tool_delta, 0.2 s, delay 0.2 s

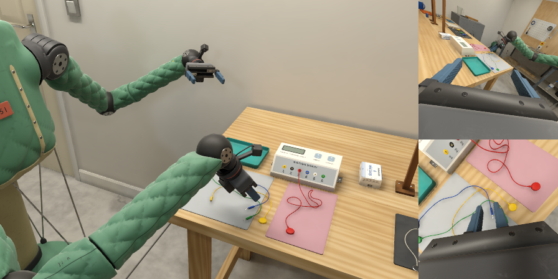R 121 641 794, 51 82 26, 45 0 -89, 24. L -3 515 1321, 34 8 -94, -93 -14 -35, 110. Camera 693, 0 51 86, 100 0 0

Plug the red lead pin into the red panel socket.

R490502503498500501500 L500500500500500500500
